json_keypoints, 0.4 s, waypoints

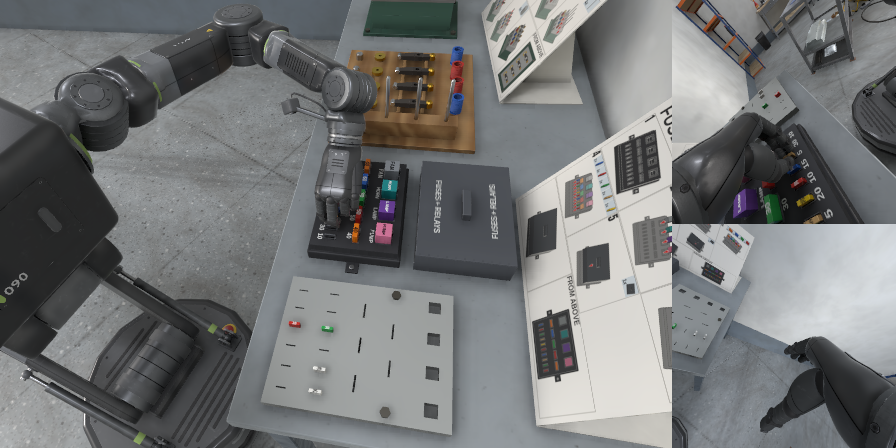R 396 -183 322, 0 0 -100, 100 0 0, 96, tips 15 -12 123, 21 106 124, 4 106 125, -13 107 122, -28 104 102. L 419 322 38, 3 -7 -100, -21 97 -7, 2, tips 15 -38 124, 24 -56 126, 5 -55 125, -11 -43 56, -22 -42 51. Base. Camera 663 -86 655, -30 51 -81, 90 43 -6
{"right": {"points": [396.0, -183.3, 442.2, 337.8, -183.3, 322.4, 453.8, -183.3, 322.1], "thumb": [14.9, -12.0, 123.1], "index": [21.1, 105.6, 124.2], "middle": [3.9, 106.3, 125.3], "ring": [-12.6, 106.7, 121.6], "little": [-28.1, 104.4, 102.2]}, "left": {"points": [416.1, 330.2, 158.2, 416.8, 333.0, 37.7, 421.5, 311.1, 39.3], "thumb": [15.4, -37.8, 123.9], "index": [24.2, -55.8, 125.6], "middle": [4.9, -54.7, 124.6], "ring": [-10.5, -42.9, 56.0], "little": [-22.0, -41.6, 50.9]}, "base": [0.0, 0.0, 0.000]}

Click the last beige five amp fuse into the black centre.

{"right": {"points": [395.5, -183.4, 442.1, 337.4, -183.2, 322.2, 453.4, -183.3, 322.0]}, "left": {"points": [426.3, 305.7, 179.3, 426.3, 312.0, 58.5, 432.8, 283.1, 60.7], "thumb": [14.2, -34.1, 124.0], "index": [24.1, -59.8, 125.1], "middle": [4.9, -58.0, 124.2], "ring": [-10.6, -42.6, 57.0], "little": [-21.6, -41.6, 50.9]}, "base": [0.1, 0.0, 0.000]}
